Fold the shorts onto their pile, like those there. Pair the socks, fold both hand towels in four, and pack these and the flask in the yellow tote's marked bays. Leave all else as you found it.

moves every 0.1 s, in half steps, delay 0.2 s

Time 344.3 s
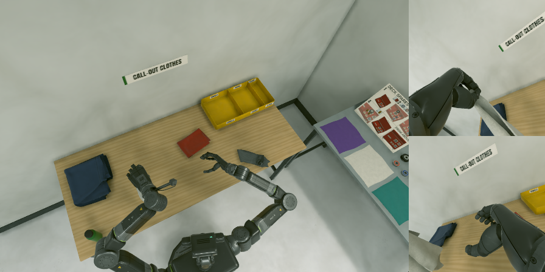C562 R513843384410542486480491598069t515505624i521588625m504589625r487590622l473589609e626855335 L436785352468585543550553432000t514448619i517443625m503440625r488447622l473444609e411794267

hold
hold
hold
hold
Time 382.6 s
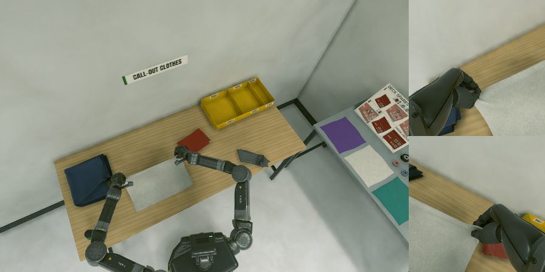C562 R468898422471596499454487588000t514541625i522552626m503549626r487547621l473549609e562834366 L388898381518596523545513412000t514448619i517442625m504440625r488447622l473444609e387840270

R481526540498500499500 L482526538498500499500
R481524540498500499500 L481524540498500499500
R482522538 L479522539498500499500
R484520535498502499500 L482520534
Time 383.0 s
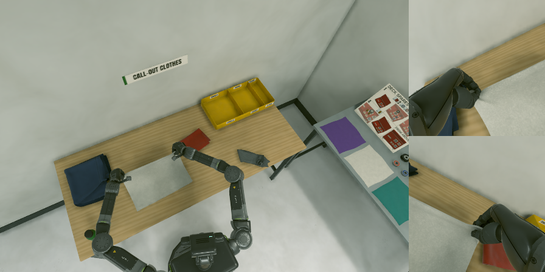C562 R463904432473596497454490588000t514541625i522552626m503549626r487547621l473549609e553842367 L383904390519596521545510411000t514448619i517442625m504440625r488447622l473444609e391846280

R486518532 L485518531499500502500
R488514526500500500500 L488514526
R492512519500500500500 L492510519498500499500
L497504508
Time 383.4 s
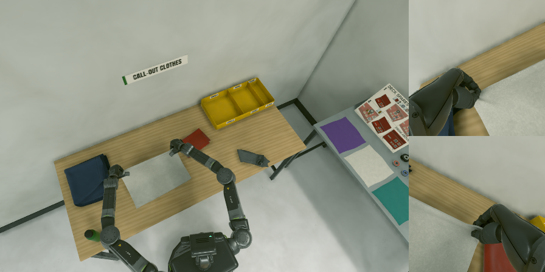C562 R460909438473596496454491588000t514541625i522552626m503549626r487547621l473549609e543850366 L380909397519596520545509411000t514448619i517442625m504440625r488447622l473444609e397852288

R502498501
hold
hold
hold
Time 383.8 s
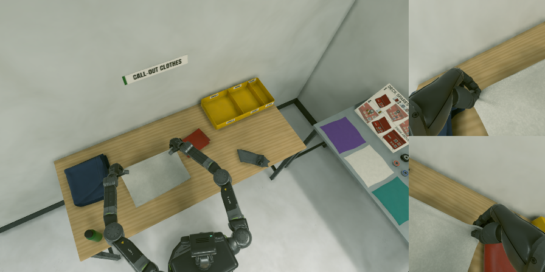C562 R460909439473596496454491588000t514541625i522552626m503549626r487547621l473549609e540852366 L380909398520596519545508411000t514448619i517442625m504440625r488447622l473444609e399854291

hold
R503498495
R508496488 L505494489
R513494480 L512492479502498501500
R517492471502500501500e536470507 L515490469503498502500
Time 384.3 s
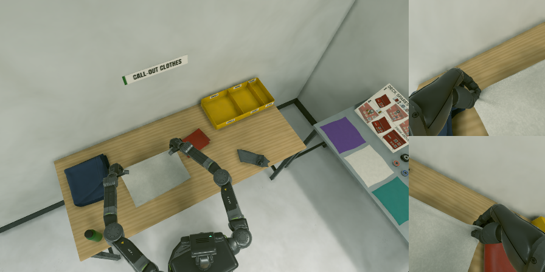C562 R460909438473596496454491588000t514541625i522552626m503549626r487547621l473549609e542852366 L380909397520596519545508411000t514448619i517442625m504440625r488447622l473444609e398854290

R521492461 L518490462e472472462
R524494456503500502500 L522490457502500501500e474468456
R525496454 L524492453503500502500e474472459
R526500450502500501500 L526496450e477474456
